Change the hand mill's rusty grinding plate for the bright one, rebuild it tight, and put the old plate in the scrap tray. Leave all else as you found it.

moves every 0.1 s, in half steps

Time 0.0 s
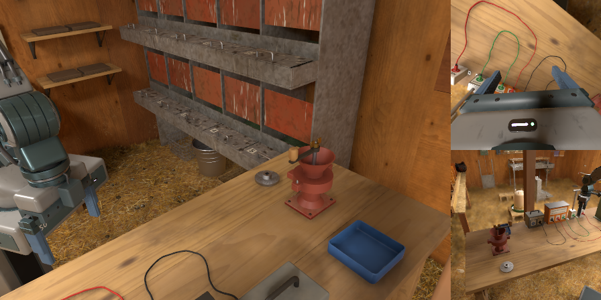C530 R423605357500600499531501595110e368502409

hold
B500500503
B500500511
B500500524
B500500538
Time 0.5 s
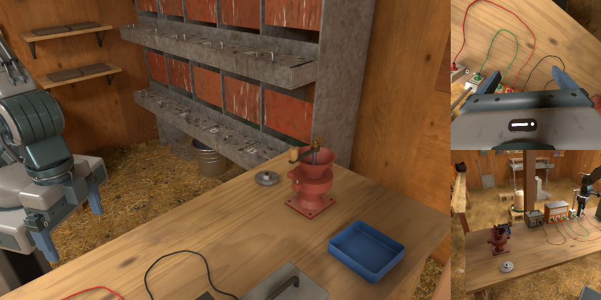C530 R425605359500600499528501596110e369502410

R500500502 B500500550
R502500502 B500500559
B500500567
R500500502 B500500574
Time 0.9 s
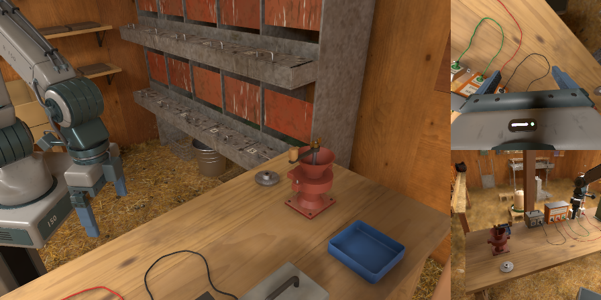C530 R436605375500600499513501599110e372502416

B500500580
B500500583
B500500585
B500500584
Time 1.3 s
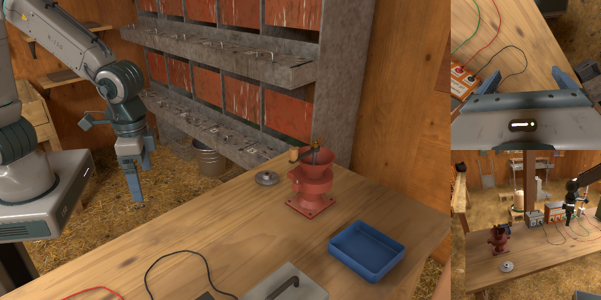C530 R447605400500600499490501600110e376502425

B500500582
B500500578
B500500572
B500500564
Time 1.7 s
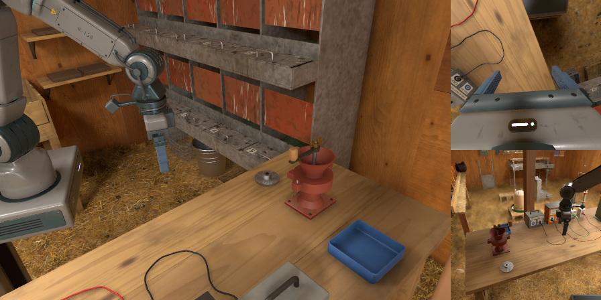C530 R453605426500600499469501595110e377502435

B500500554
B500500544
R501500498 B500500532
B500500520
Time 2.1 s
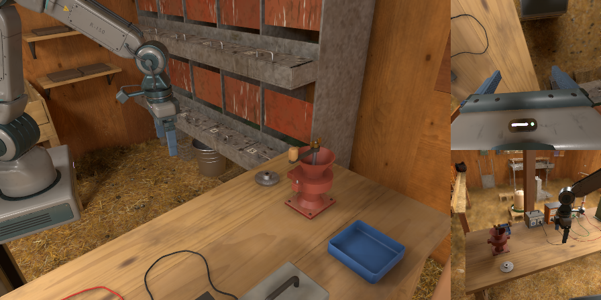C530 R453605441501600499456501590110e377502441

B501500508
R501500498 B508500501
B520500498
B534500498
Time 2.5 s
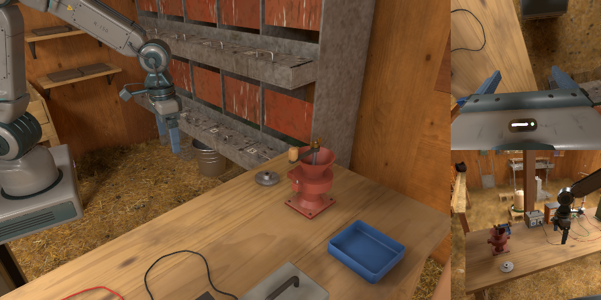C530 R456605444501600500455501589110e380502443

R503502502 B546500499
B556500499
B563500499
B567500499
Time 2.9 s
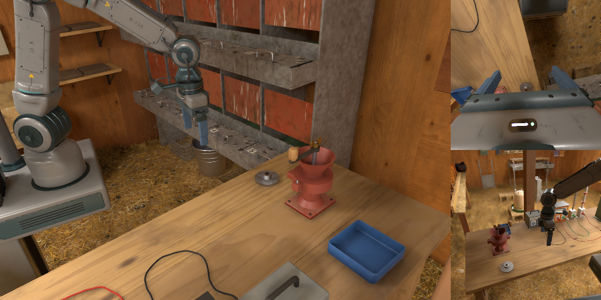C530 R475605453501600500455501589110e399502452

B568500500
B565500500
B560500500
B552500500
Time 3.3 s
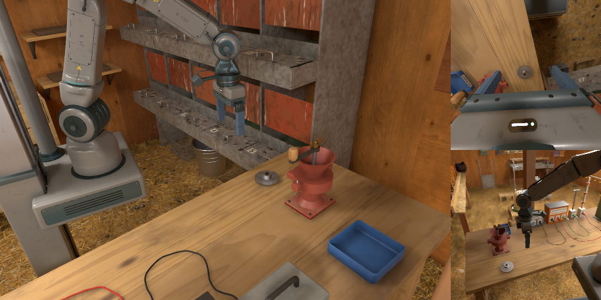C530 R499605465500600500455501589110e423502464

B542500500
B529500500
B516500500
hold
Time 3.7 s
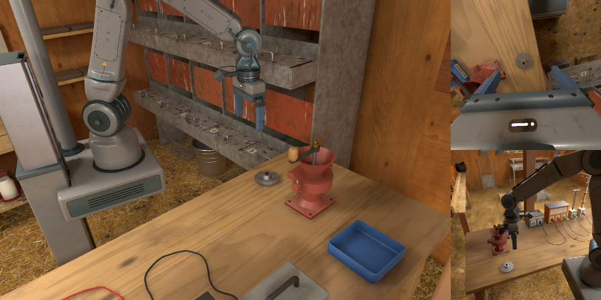C530 R511605471500600499455501589110e435502470

hold
hold
hold
hold
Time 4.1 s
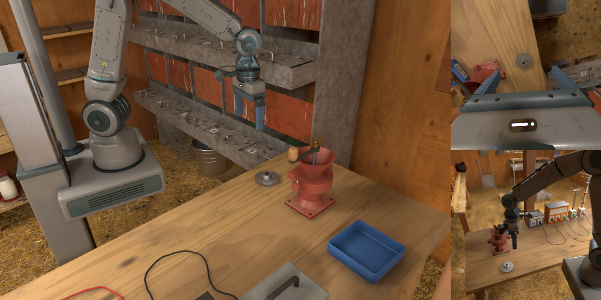C530 R511605471501600500455501589110e435502470

hold
R523492483500500500460
R550482464500498500460
R577476445500498500460
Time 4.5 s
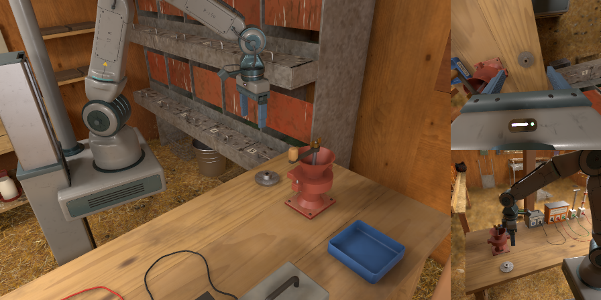C530 R515603468501600500455501589075e438503469

R590470434500498500460
R598468429500498500500
R601466426502498501500
R601468426
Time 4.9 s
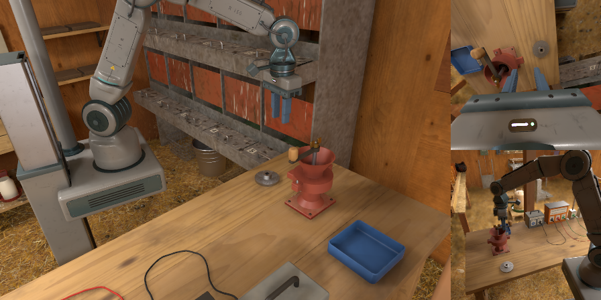C530 R534597454500600500454500589035e452509464

R598468429500498500500
R584478440
R565492454
R538518473
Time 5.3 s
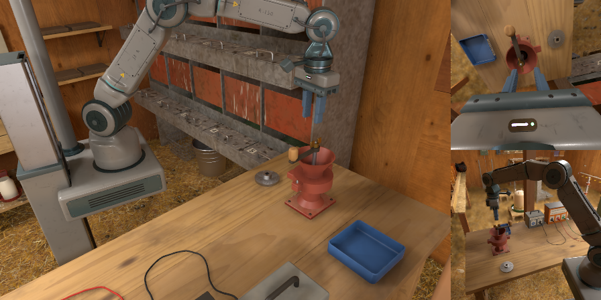C530 R551593441499600500453500588035e466520458

R515534490
R503528499
R500512500
R500502500501498498500
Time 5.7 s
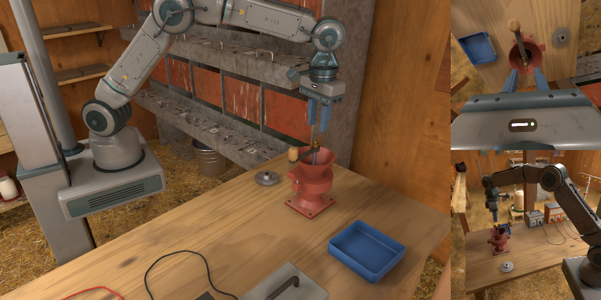C530 R553598440500600500453500588035e469523457

hold
R498498499500500500500
R500502500500500500500
R500518500500492500500
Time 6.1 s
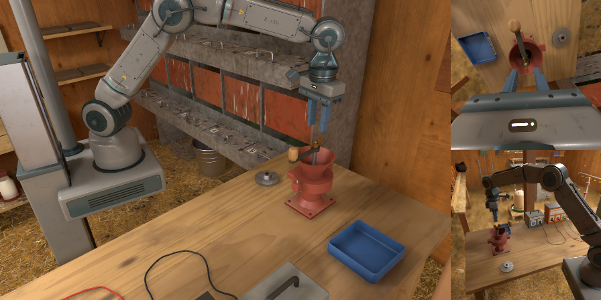C530 R553598440500600500452500588035e468523457

R500536500498484499500
R500548500498480499500
R499548502498478499500
R499542502500480500500
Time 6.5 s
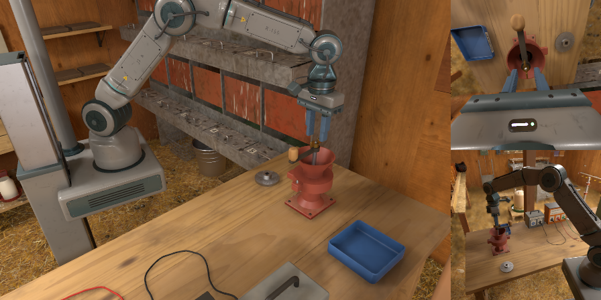C530 R553606440500600499441501581035e470524456

R500534500501484498500
R500520500
hold
hold
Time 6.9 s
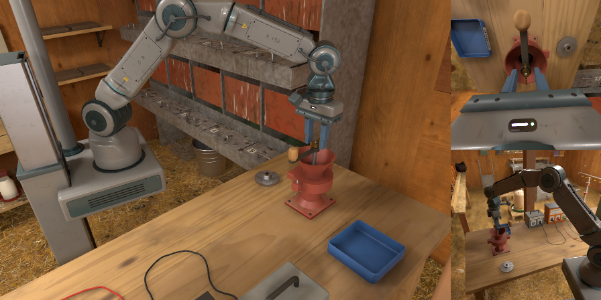C530 R553611440501600500436501577035e470525455

R500500500500500500465
R500500500
hold
hold
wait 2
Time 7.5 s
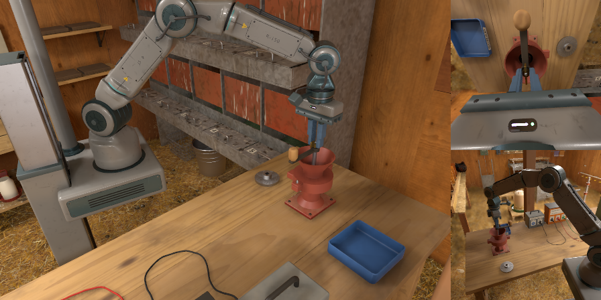C530 R553611440501600500436501577015e470525455

R500500500500454500500
R500500500498406499500
R500500500498382499500
R500500500500382500500
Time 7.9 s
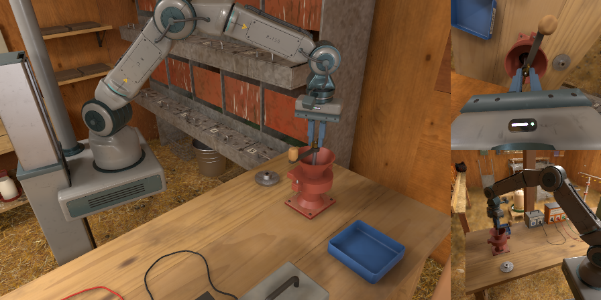C530 R553611440501600499406501535014e470525452

R500500500500380500500
R500500500500388500532
R500500500498426499500
hold
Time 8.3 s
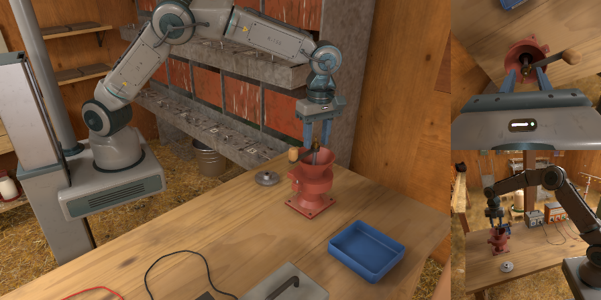C530 R553611440501600499406501465046e469526447

R499498502500494500500
R501498498
R513500489500508500500
R525502480500514500500
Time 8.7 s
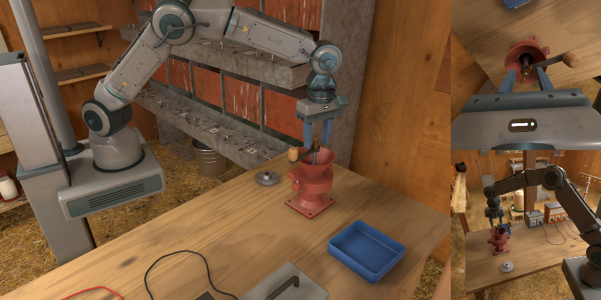C530 R554611439501600499407501463046e470527447

R536500477500518500500
R541500480500518500500
R542498494500518500500
R539500513500516500500
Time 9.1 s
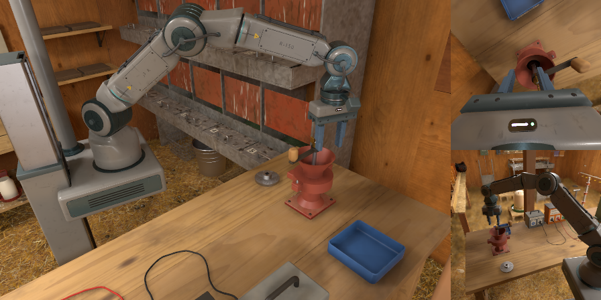C530 R562611436500600499403500476047e476534446

R529500535501516498500
R515500547501516498500
R495500550500518500500
R479498546500518500500
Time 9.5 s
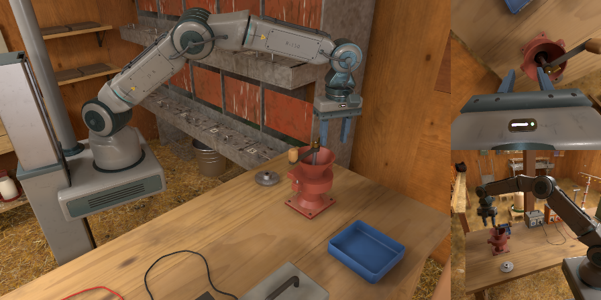C530 R565611443501600500401501487046e478535450

R464498531500518500500
R458498509500516500500
R459500484500516500500
R464500466500518500500
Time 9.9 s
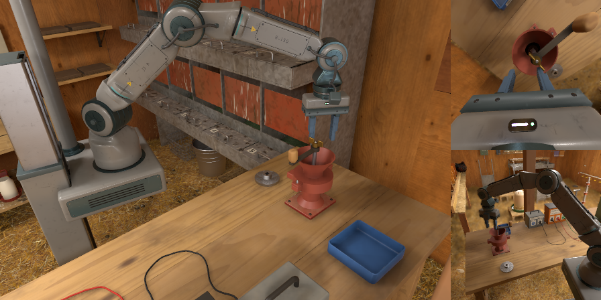C530 R558611446501600499400501498046e473528452

R477500451500518500500
R492498441500518500500
R510500441499516502500
R524500449499516502500
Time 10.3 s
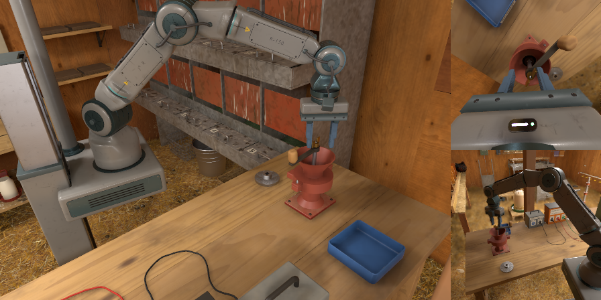C530 R555610437502600500400502510046e471528448

R538500473500518500500
R541500496500518500500
R538500522500516500500
R530500540500516500500
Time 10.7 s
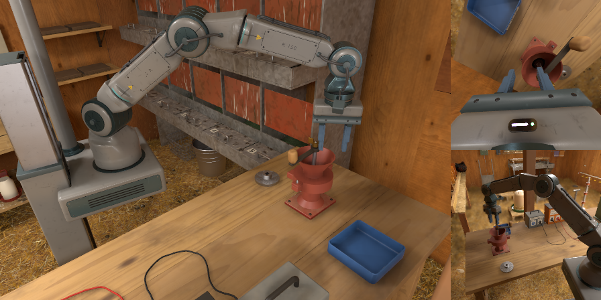C530 R563610434500600500403501523046e478535448

R516500548500516500500
R499500550500518500500
R480498539501518498500
R466498524501518498500
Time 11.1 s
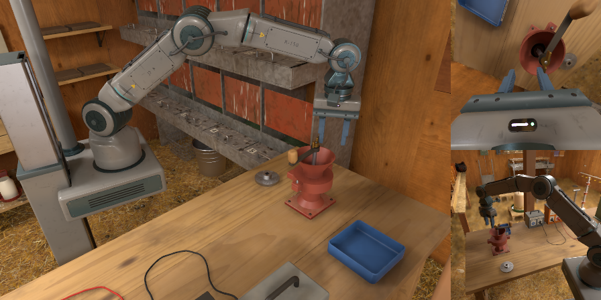C530 R564610443501600499406501534046e478534453

R456498501500516500500
R454500483500516500500
R461500464500518500500
R468498450500518500500
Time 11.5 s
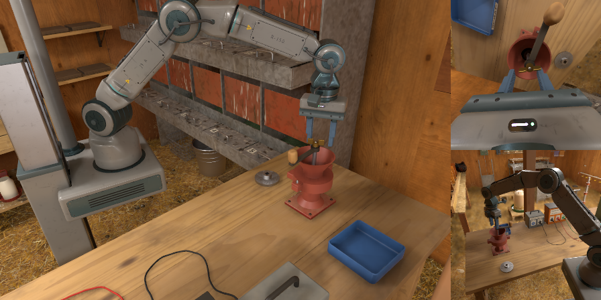C530 R556610441502600500411502545046e471526453

R488498445499518502500
R504500447499516502500
R524500461500516500500
R537500479500516500500
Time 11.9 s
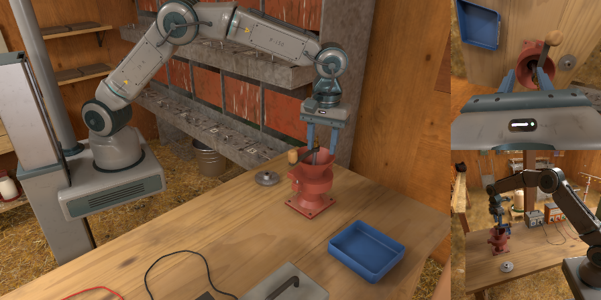C530 R556610431501600499417501556047e472528450

R543500501500516500500
R544500525500516500500
R533500539500518500500
R520500546501518498500
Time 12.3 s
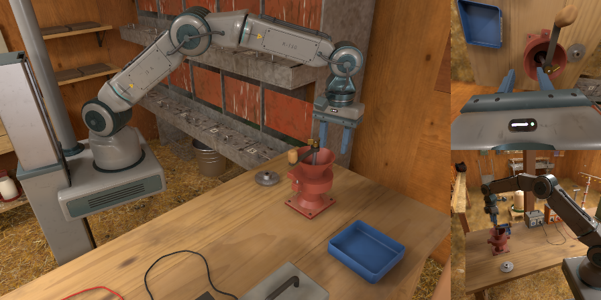C530 R563610432500600499423501564046e478535451

R498500545501518498500
R478500536500518500500
R461498520500516500500
R453498506500516500500
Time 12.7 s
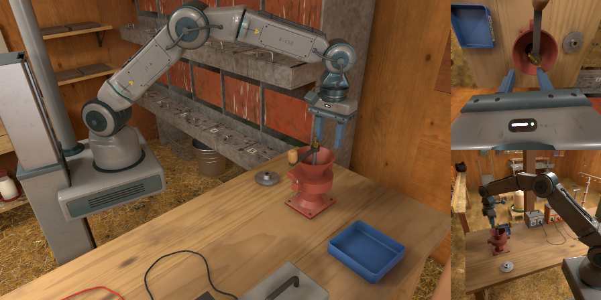C530 R561610440501600499433501574046e476530455

R448498482500518500500
R451498465500518500500
R465500453502516501500
R484500452502516501500
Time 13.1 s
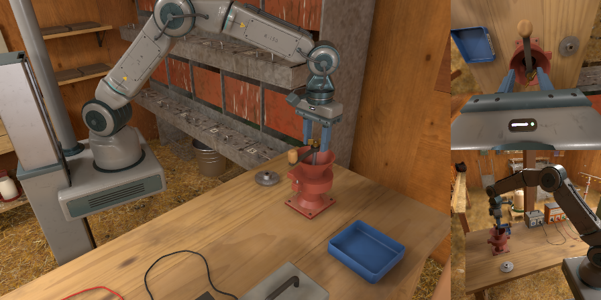C530 R552610435501600500442501581046e469524454

R508500457499518502500
R526500466499518502500
R539500483500516500500
R547500501500516500500
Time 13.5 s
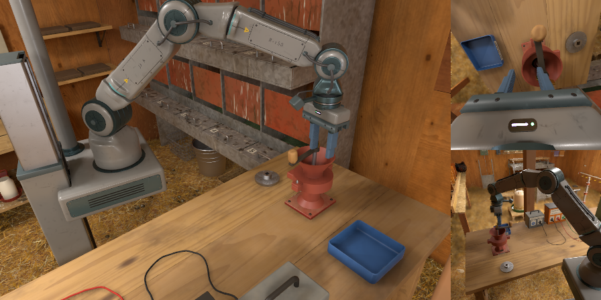C530 R555610428501600500452500588046e473529452

R546500521498516499500
R536500534498518499500
R516500541501518498500
R495498541500516500500
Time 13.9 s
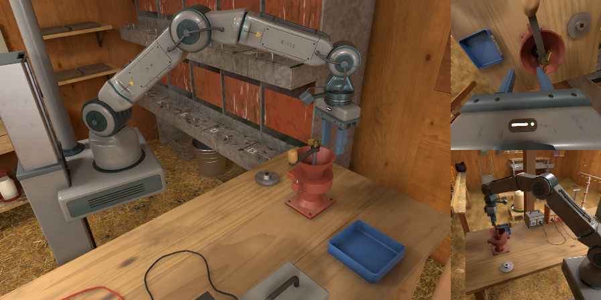C530 R562610434501600499463501593046e478533454

R473498535500516500500
R458498527500518500500e465458510
R446498506500518500500
R448498491502516501500
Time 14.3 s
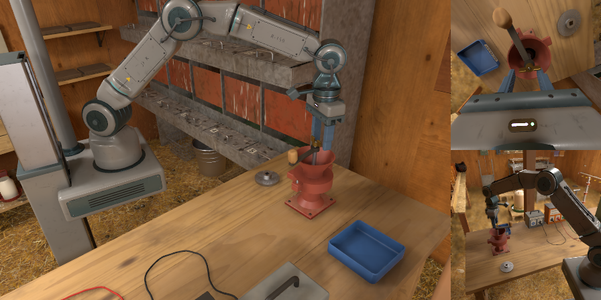C530 R555610439501600499475501597046e472526457

R475500500502510501500
R503500515
R514502520
R507500508500500500460
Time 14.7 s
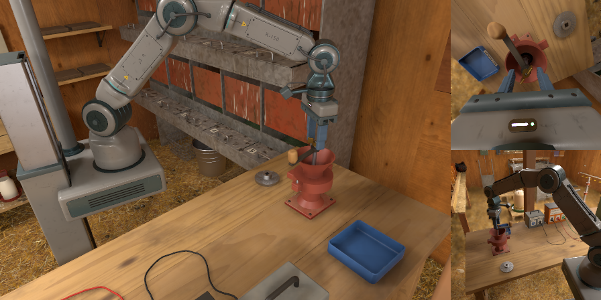C530 R553610440501600500479500598046e471524458

R501498498500500500460
R501498498500500500460
R502500501500500500485
hold
hold
